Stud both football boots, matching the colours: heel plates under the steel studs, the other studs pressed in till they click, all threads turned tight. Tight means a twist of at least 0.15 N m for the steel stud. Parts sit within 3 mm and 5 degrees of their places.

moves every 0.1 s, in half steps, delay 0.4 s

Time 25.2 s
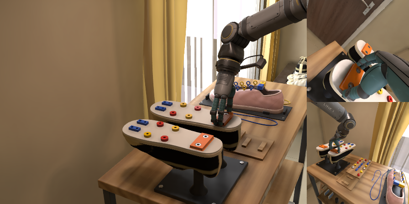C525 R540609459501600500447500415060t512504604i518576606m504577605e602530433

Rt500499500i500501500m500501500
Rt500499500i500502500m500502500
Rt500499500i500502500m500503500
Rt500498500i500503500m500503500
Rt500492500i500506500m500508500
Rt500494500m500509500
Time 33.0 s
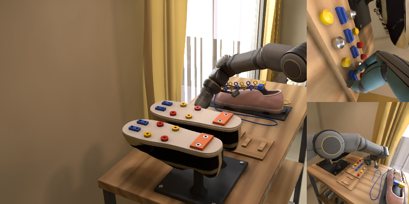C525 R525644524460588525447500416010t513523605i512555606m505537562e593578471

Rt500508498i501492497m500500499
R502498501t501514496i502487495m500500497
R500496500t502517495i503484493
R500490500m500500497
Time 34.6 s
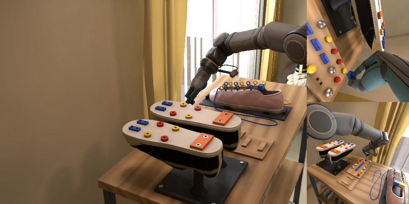C525 R522621518460588525446500416003t513526604i514547605m505537555e591562464

R432462389e484456432
R427484382
R426496379
R426502379
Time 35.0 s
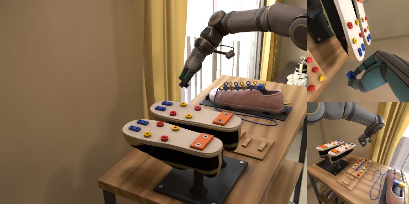C525 R516603508460588525446500416003t513526604i514547605m505537553e591552457

R426502379
R425502376
R425500376
R427502377500498500500
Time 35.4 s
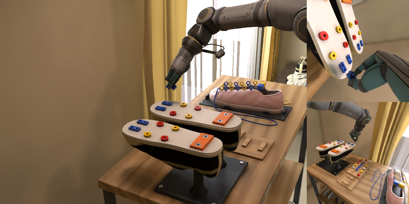C525 R505598490460588525447500415003t513526604i514547605m505537553e589545447

R428502380
R436512395
R452528420e474516468
R471534453e480514478
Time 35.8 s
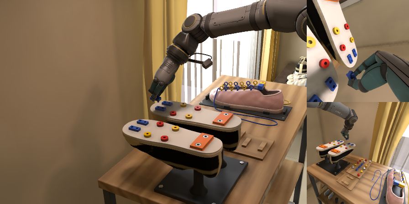C525 R493598471460588525447500415003t513526604i514547605m505537553e586543438

R487526477
Rt502517494i502486494m500501499
hold
hold
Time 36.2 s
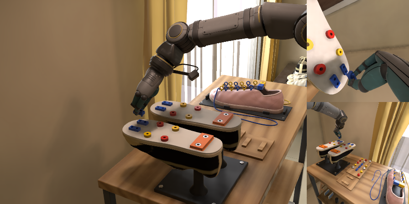C525 R483600454460588525448501415003t513526604i514547605m505537553e582545432

hold
hold
hold
hold
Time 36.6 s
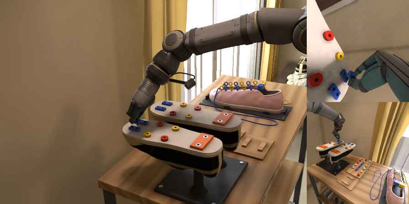C525 R481603451460588525448500415004t513526604i513547605m505538553e581546431

hold
R502504501
R500508500500498500500
R500512500
R500512500
R500512500
R502510501
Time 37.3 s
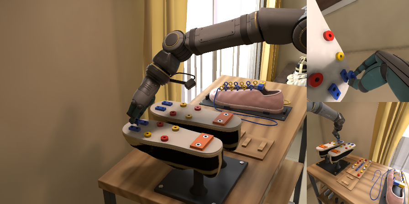C525 R481604451460588525448500415003t513527604i513548605m505538552e581546431

hold
hold
hold
R501506503t504525489i505475487m500499501
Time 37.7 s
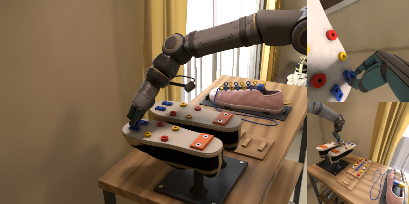C525 R481606450460588524449500414003t513527604i513548605m505538552e580547431

R501510503t507538478i509464475
R498516504t507540475i510461471
R500520504t507540474i510461470
R497522505
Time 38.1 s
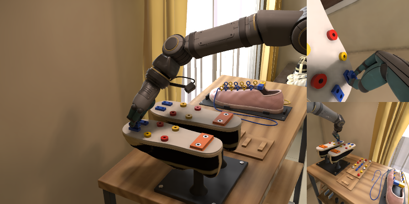C525 R481606450460588524449500414003t512527604i513548605m505538552e580547431

R497528505m500501499
R494534506
R494538506
R494538506
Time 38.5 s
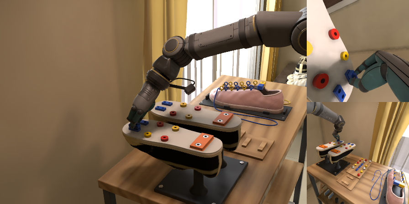C525 R481607450459588524449500414001t512529603i513548605m506537553e580547431

hold
hold
hold
hold
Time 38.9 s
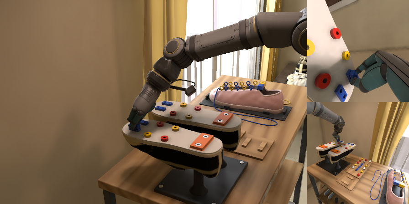C525 R481608451458588524448499414001t510530603i513549605m506538552e580548432

R496516503t504521491i505476489
R500502500t500501500i500499500
R501498498t500499500i500501500
R500496500t500499500i500502500
R500490500t501499499i500502499
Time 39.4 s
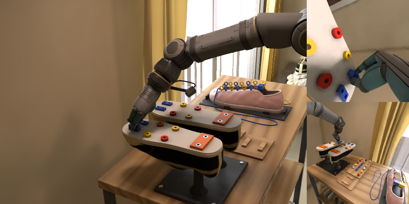C525 R481608451458588524448499414001t510531603i513550605m506538552e580548432

R501480503t501499500i500502500
R508456511t502495500i500505500m500499504
R519436524t502494501i500504500m500500504
R541442556497500496500t502496501m500499504
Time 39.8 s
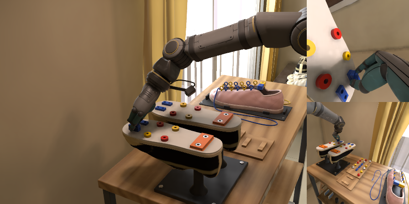C525 R481608450460588524448500414005t509527603i513552606m506538552e580547432

R563462586496500495500t501498501m500499505
R579484610495500493500m500500504
R587492621495502493500
R591496623495502493500m500500502e520500547
